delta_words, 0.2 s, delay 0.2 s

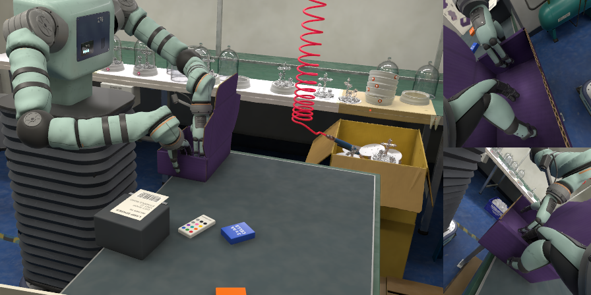R -94 559 1161, 4 100 7, 44 -8 90, 18, tips 13 30 104, 18 60 104, 4 62 104. L -55 561 1293, -6 95 32, -16 -33 93, 62, tips 13 -1 105, 18 -75 106, 4 -75 106. Base. Camera 1416, 2 39 92, 100 -4 0

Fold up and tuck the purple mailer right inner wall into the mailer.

R down 1 tipaway 8 tipright 4 close 16t505534479i499483495m499494498 L right 1 down 7 away 3 tipaway 1 open 6t500500500i500491499m500497500 B500500500
